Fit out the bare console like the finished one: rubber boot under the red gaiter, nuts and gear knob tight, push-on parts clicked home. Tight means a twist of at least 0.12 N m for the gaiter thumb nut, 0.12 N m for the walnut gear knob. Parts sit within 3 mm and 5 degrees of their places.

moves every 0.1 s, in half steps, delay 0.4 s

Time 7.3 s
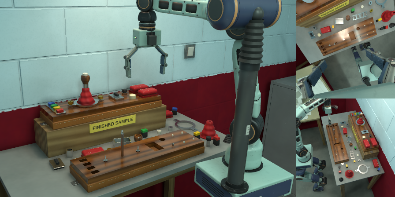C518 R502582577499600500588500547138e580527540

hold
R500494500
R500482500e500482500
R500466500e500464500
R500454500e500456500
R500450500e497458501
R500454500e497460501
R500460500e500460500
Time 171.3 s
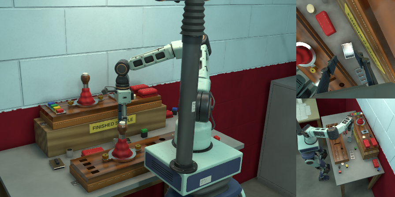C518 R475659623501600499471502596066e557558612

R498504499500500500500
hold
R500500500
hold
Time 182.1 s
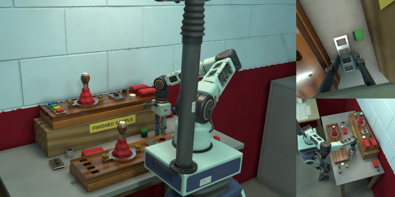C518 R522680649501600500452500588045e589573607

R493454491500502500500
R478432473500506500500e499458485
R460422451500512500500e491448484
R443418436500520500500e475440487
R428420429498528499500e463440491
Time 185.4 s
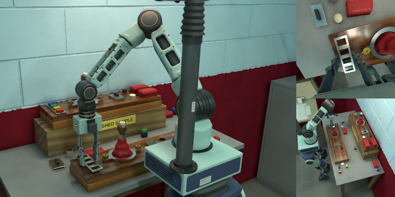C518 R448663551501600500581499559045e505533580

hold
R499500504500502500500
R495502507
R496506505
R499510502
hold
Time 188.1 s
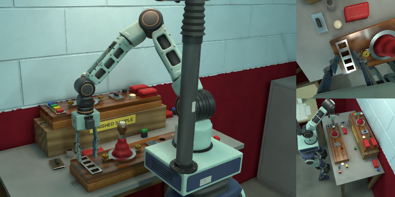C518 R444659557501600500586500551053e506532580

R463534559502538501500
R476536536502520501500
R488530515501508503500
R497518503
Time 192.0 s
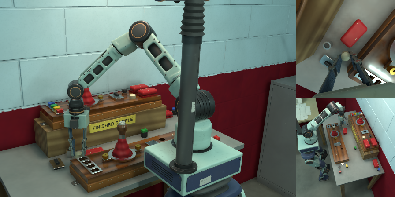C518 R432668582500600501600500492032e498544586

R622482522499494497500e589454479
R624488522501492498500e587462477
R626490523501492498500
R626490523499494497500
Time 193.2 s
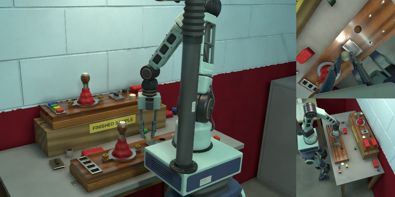C518 R509653596499600501600501507032e553514566

R538522508
R514520503
R502512501
hold
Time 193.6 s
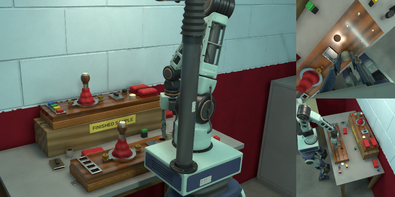C518 R532655600499600501600501509032e563513559

hold
hold
hold
R500502500498500499500e508506507
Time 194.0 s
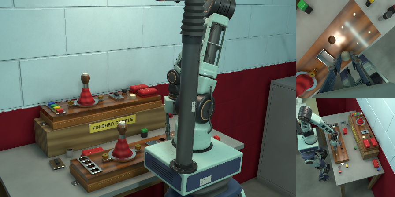C518 R535659600500600501600500510032e565515562

R500506500e508508512
R500512500e505508517
R500516500
R500512500
hold
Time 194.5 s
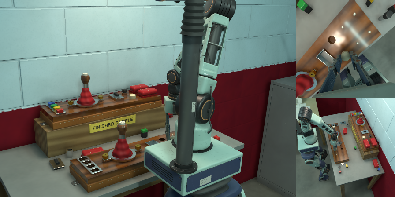C518 R535659600500600500600500510032e566515563

hold
R500512500
R500524500
R500526500
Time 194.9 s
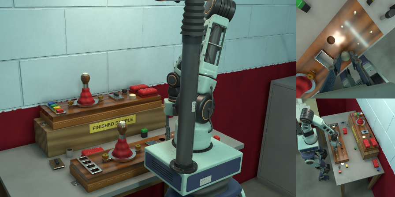C518 R535661601500600500600500510032e566517566

R498522499
R500524500
hold
hold
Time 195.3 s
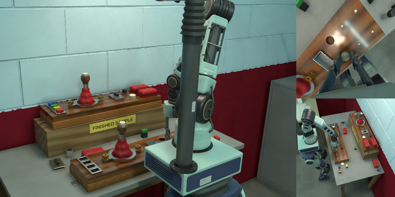C518 R535664601500600500600500510032e566518569

hold
R500506500
R500498500498500499510
R500496500
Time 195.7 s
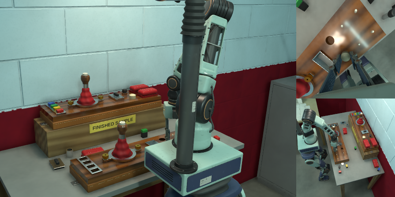C518 R535665601500600501600499510032e565518570

hold
hold
R500496500
R500480500
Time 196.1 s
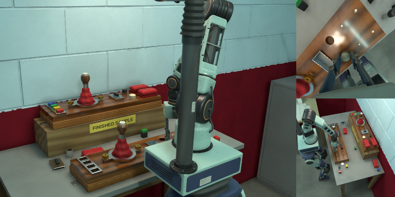C518 R535664601501600500600499510038e565518570

R500464500
R500464500
R500474500
R500486500
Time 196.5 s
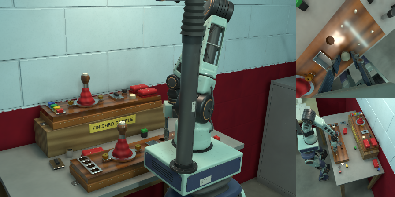C518 R535663601501600500600499510042e565518569

hold
hold
hold
B500498500
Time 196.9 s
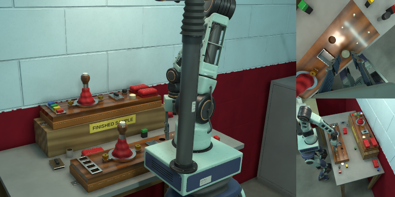C518 R535657601501600500600499510042e565514561

B500493500
B499487500
B499480500
B499474500
B499470500
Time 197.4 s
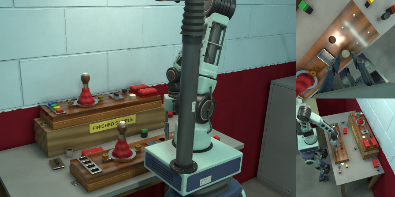C518 R535656601501600500600499510043e565514561

B499467500
B499467499
B498467499
B498470500
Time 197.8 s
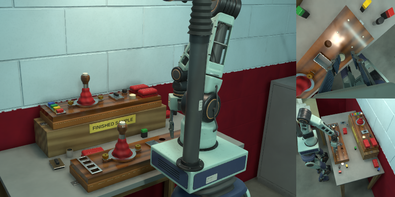C518 R542656605501600500600499510043e572514565

B499474500
B500480500
B500486500
B499493500
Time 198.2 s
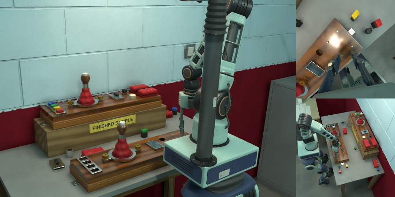C518 R554656613501600500600499510043e584514573

hold
hold
hold
hold
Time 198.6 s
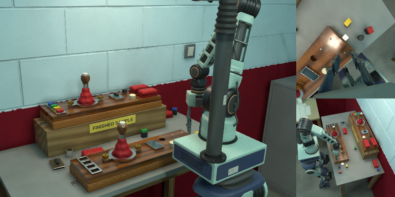C518 R562656618501600500600499510043e592514578

R499500502
R498494518
R496490541502502501500
R490492573504504501500
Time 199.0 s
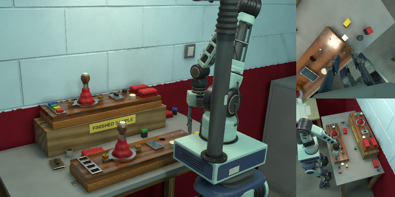C518 R563656618501600500600499510043e592514578

R485498597504506500500
R484504613506508500500e514538571
R483506620508510501500e512542573
R484506624510512502500e502544569
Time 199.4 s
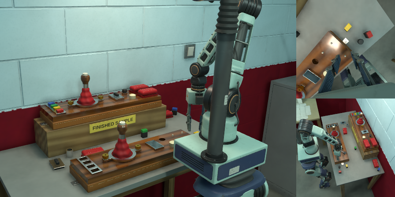C518 R562655624500600501600499508042e593515580

R483508626511512500500e493544566
R483508626511512500500e487546563
R483508626513514500503e482546561
R484508624513514499500e478548560
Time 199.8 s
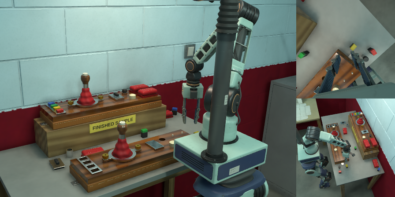C518 R559656649500600505600500502043e596523595

R484508624513512499500
R481508625513512500500
R483510626511512500500
R484510624511512498500e465572555
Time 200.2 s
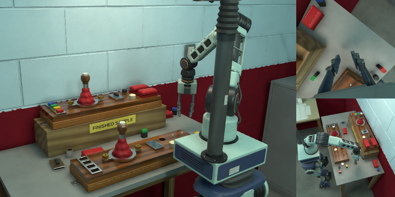C518 R555658677501599512600499492046e594534609

R484510624511512498500
R485512622511510500500
R485514616509508499500
R488516596509506499500
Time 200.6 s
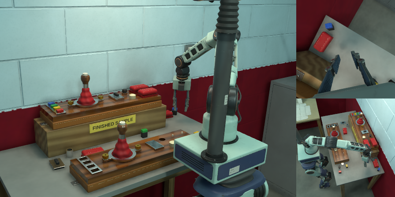C518 R552660704504598518599499483045e588547623

R490516573
R495514543504502500500
R499514521
R500508506
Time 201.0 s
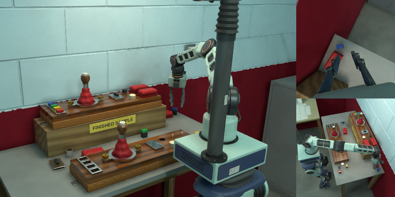C518 R549662729506597523597499476045e577567634

hold
hold
hold
hold
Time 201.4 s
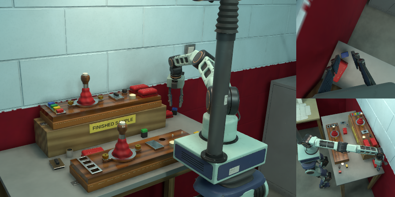C518 R548665737507597524597499475045e569581638

R497512503
R495522507503502499500
R496524505
R499516502
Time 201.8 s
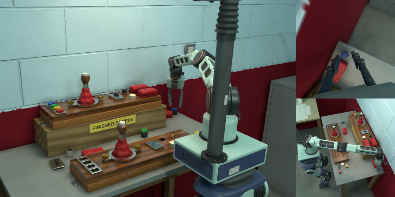C518 R548666737507597525597499475045e569580638

R501510498
hold
hold
R500500500500500500475
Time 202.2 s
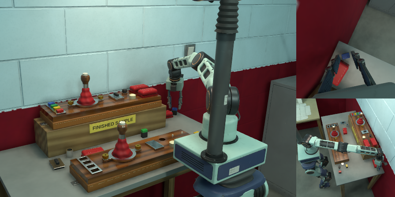C518 R547669738508596526597499474045e568583638

hold
hold
hold
hold
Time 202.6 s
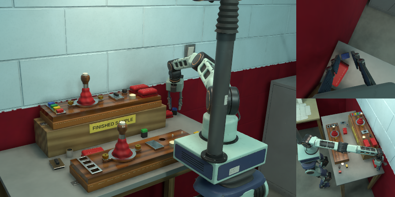C518 R547670738508596526597499474045e568583638

hold
hold
hold
R500476500
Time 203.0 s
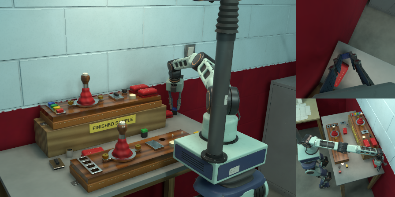C518 R547670738508596526597499474029e568583638

R498450499
R498416495
R493394489500498500500e511442487
R487380476
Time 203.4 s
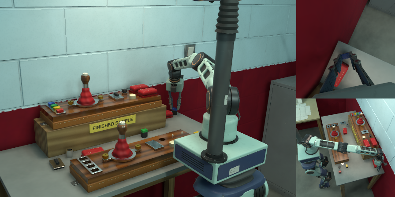C518 R547670738508596526597499474029e568583638

R481380459498496499500
R470390436497494501500
R465408415497492501500
R464436395498490499500
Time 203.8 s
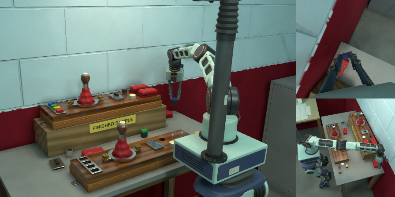C518 R546651736508596527597499475029e569574636

R465462381498488499500e531402428
R471488372498486499500e532414426
R476504369497486501500
R478514368497486501500
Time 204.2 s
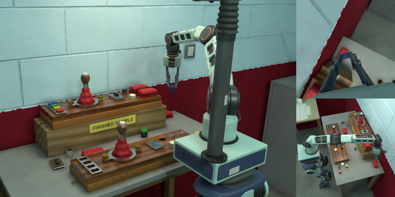C518 R540629721506596527598499480029e574551627

R479516366497484501500
R478516368496482499500
R476518368496482499500e499456429
R471518370497482501500
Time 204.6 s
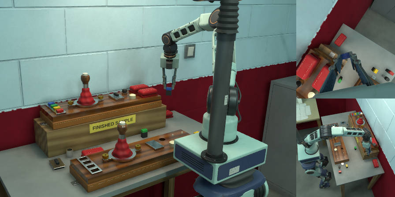C518 R534627693504596528599499489029e579531610

R466518372497482501500
R457518373498480499500
R447518378498478499500
R436518385496480500500e476486461
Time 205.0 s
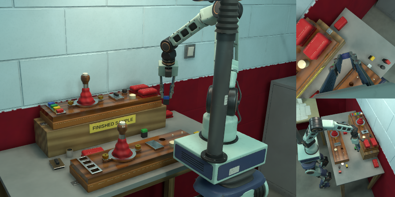C518 R529630664501596528600499502029e579518592

R426518389496480500500e476494478
R417518397497480501500e474500497
R409516400497480501500e468506516
R404516407497480501500e460512534
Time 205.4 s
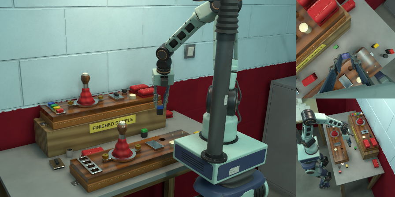C518 R519634637497596528598498517029e574511576

R398518413499480502500e449520545
R395518416499482502500e437528549
R394516418497484501500
R393516420497484501500
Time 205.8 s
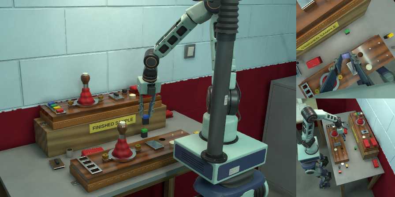C518 R500638615493596526595498532029e567511574

R395516421499484502500e414540526
R399516416499484502500e411544516
R402518413499486502500e409544503
R407520410499488502500e410546490
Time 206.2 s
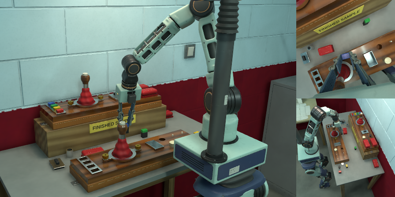C518 R477641597490597524590498544029e553516584

R416522409499488502500e415546481
R436522421501490503500e431538479
R455520437499494502500
R476520461499496502500
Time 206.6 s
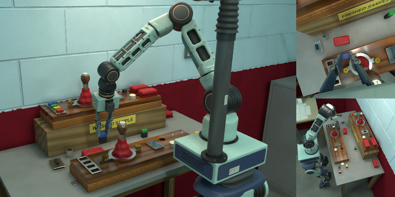C518 R455645578488597523585498553029e533526588

R491518484
R497510497
hold
hold
